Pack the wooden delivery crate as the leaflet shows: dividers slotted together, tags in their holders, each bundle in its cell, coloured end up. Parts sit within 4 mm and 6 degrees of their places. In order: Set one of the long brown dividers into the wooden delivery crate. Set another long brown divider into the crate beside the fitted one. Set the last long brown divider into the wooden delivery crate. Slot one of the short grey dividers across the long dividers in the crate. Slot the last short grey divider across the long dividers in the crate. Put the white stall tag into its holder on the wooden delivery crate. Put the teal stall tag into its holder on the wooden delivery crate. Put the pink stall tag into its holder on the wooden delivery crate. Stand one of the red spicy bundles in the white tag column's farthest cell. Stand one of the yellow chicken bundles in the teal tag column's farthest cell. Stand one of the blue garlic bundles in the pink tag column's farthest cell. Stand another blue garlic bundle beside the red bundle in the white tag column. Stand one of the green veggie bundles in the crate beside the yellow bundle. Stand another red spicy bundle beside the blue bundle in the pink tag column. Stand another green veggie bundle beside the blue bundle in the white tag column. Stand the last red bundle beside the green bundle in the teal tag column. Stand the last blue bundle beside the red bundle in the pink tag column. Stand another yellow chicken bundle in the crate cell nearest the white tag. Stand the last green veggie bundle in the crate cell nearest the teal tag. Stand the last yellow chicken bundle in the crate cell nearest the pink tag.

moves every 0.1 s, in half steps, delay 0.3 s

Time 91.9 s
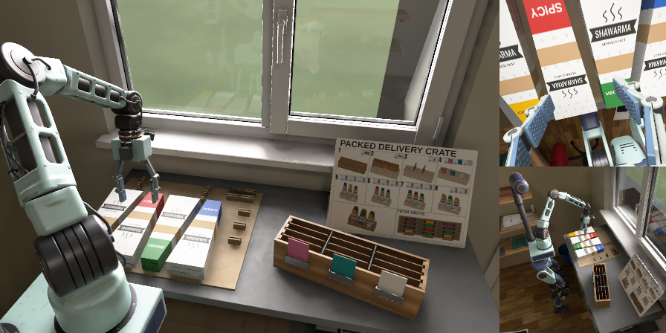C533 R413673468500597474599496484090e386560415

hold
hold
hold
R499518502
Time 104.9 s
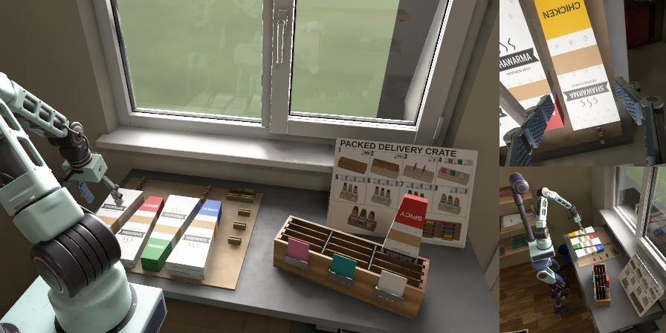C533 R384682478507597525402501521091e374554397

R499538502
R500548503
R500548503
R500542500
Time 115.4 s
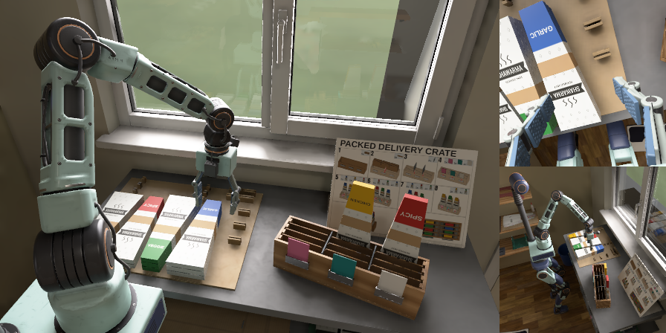C533 R472668453493600497596506473090e414551417

R499530502
hold
hold
hold
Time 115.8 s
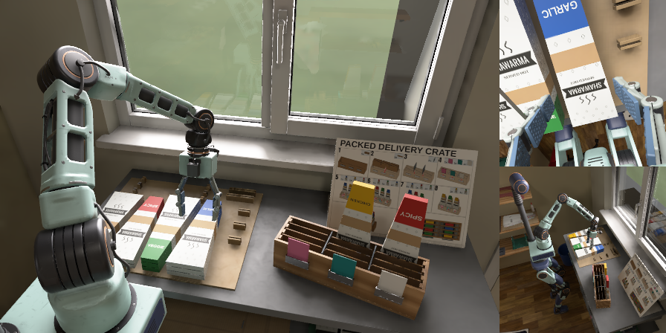C533 R461681458495596474598499478090e407566429

R500518500
R498538499
R498548499
R500548500
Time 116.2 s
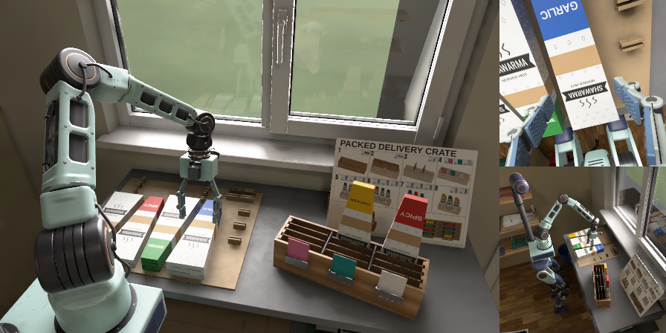C533 R461682458495597475598500478090e407567430

R500542500
R500532500
R500516500
R500504500
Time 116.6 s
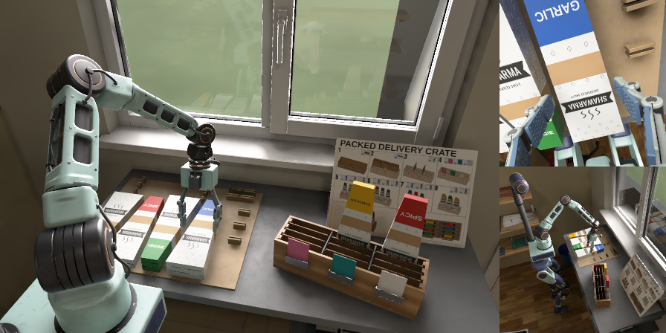C533 R461691458495597474598500478090e408572433

hold
R500500500502500501482
hold
hold
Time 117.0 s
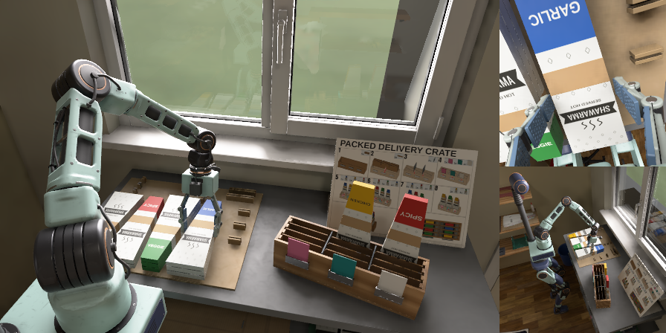C533 R461696458495597475598500478090e409574435

hold
hold
hold
hold
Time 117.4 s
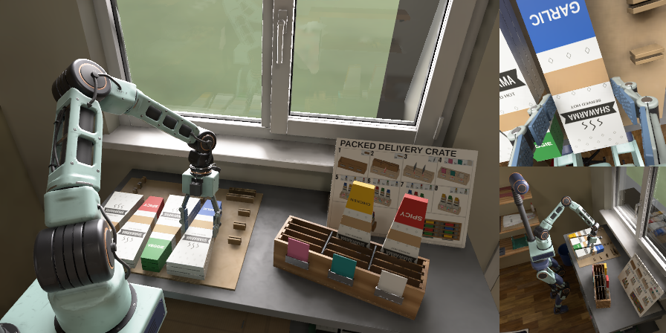C533 R461696458494597475598500478083e409574435

hold
R500470500501500498500
R507440498507500498496
R530420491525498497500
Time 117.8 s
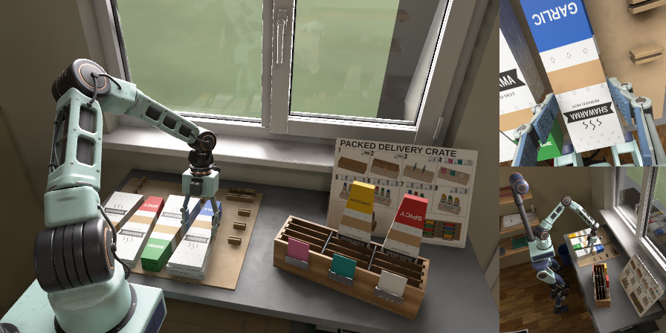C533 R461696458494597475598500478075e409574435

R556412480542498498500
R569414470548500500500
R577418466550502498500
R577422466548504497500
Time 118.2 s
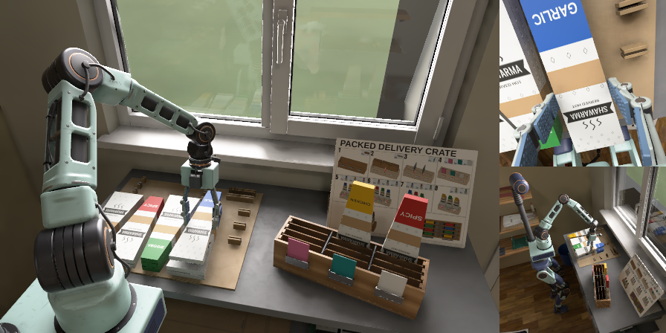C533 R464685457496599484598500479075e409563428

R579420463549506495500e566430379
R579422463548508494500e555448383
R581422464547510491500e545462393
R583426465547512488500e532476413
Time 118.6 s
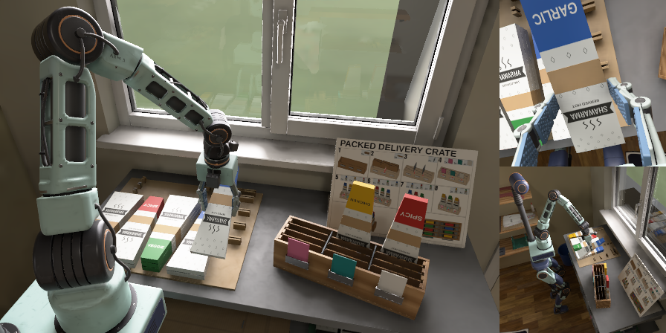C533 R479667450498598522598507479075e423540403

R584432467545514487500
R590436466548516484500
R592444470546518480500
R597456476544520476500
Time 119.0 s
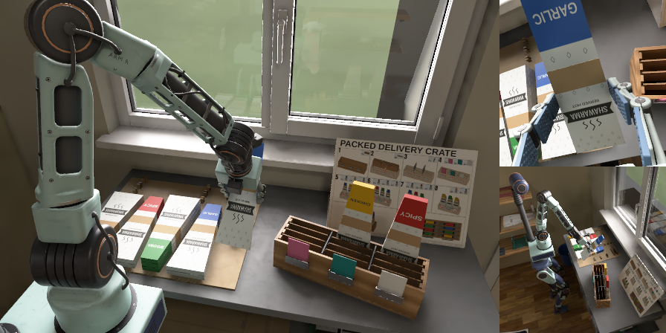C533 R497651441507583555596509475075e433531380

R604470480544520473500
R603494491542520472500
R596516504538520474500
R568532517526514480500
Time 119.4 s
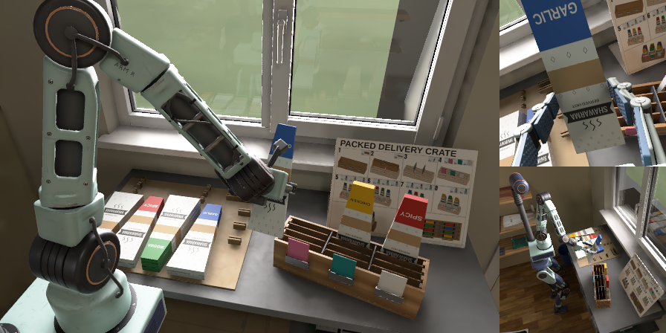C533 R517638434527557578593505465075e440532380

R534536524513506490500
R510522520
hold
R498502503
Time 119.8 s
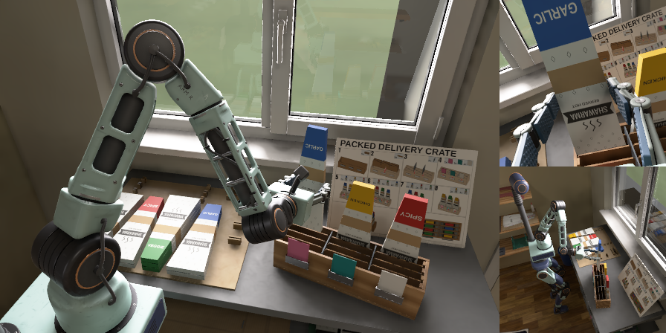C533 R537640434545528585588498453075e462547398

hold
R499500502502500501500
R499500502
R504504511503500500500
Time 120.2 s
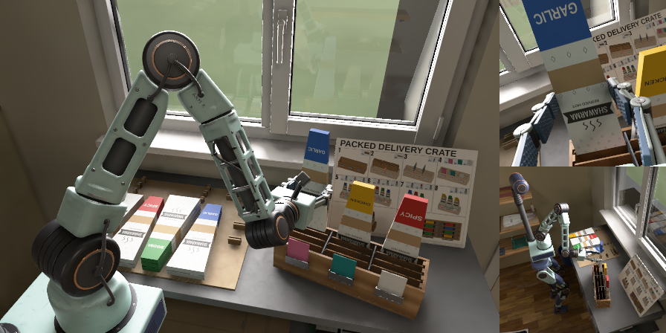C533 R538642436546526585588497453075e465550401

R515508527505498496500
R517518531505500496500
R511532519504500498500e524538528
R504542505e526542528
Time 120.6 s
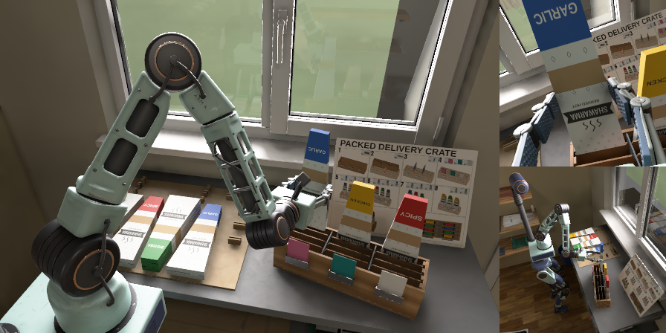C533 R539643438546525585588498453075e465551401

R499550502
R500560500
R500578500
R500582500
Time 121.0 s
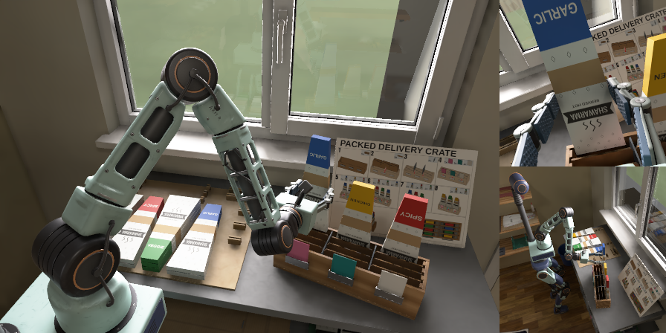C533 R541650441546522586588498453075e471559407

R498578499e538572522
R498560499
R498542499
R500522500
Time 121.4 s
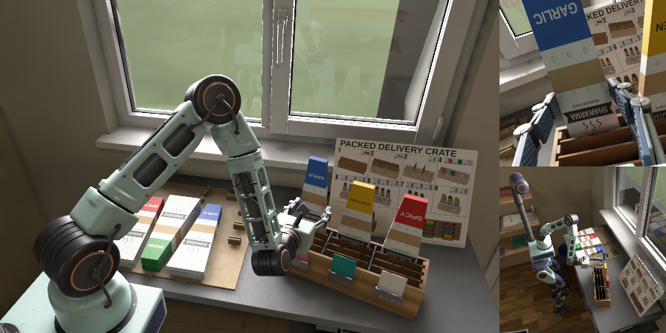C533 R541667442546522586588498453075e480573411

R500508500
hold
hold
R500500500500500500522
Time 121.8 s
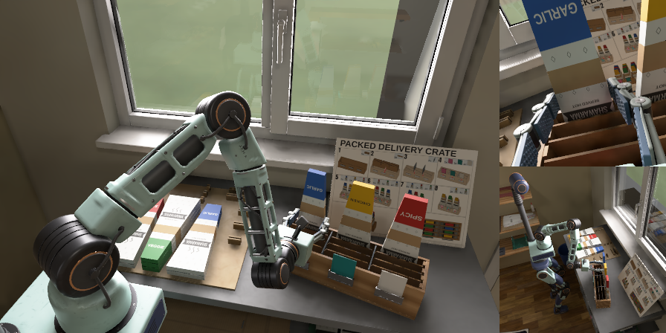C533 R541675442546522586589498454075e484582414

hold
hold
hold
hold
